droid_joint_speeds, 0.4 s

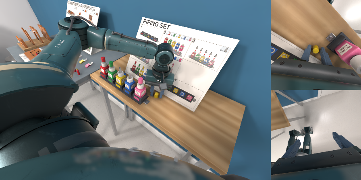R joints 119 80 -82 127 -62 115 -127, 287 -326 242, 0 0 -100, 0 -100 0, 110. L joints 93 52 -103 109 88 -79 -98, 434 227 17, 0 0 -100, -43 90 0, 32. Torso joints 360. Base. Camera 90 54 429, 52 47 -72, 67 -75 0

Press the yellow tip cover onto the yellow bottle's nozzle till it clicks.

[0.00, 0.00, 0.00, 0.00, 0.00, 0.00, 0.00, 0.00, 0.00, 0.00, 0.00, 0.00, 0.00, 0.00, 0.00, 1.00, 0.000, 0.000, 0.000, 0.000]
